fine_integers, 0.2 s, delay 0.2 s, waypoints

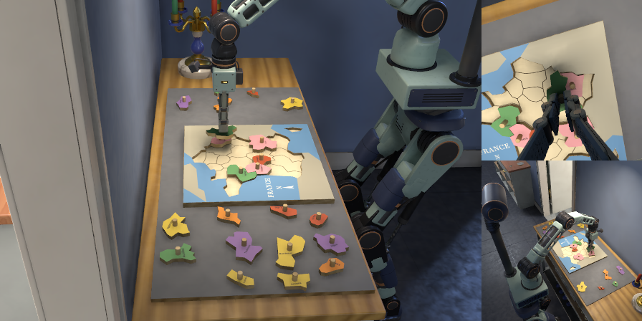R 613 159 898, 0 0 -100, -1 -100 0, 10. Base. Camera 692 1477 1650, -8 -83 -55, -100 8 3
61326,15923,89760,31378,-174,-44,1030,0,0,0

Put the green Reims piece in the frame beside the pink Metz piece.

62037,17270,87560,31404,-153,-13,0,-33,-8,0
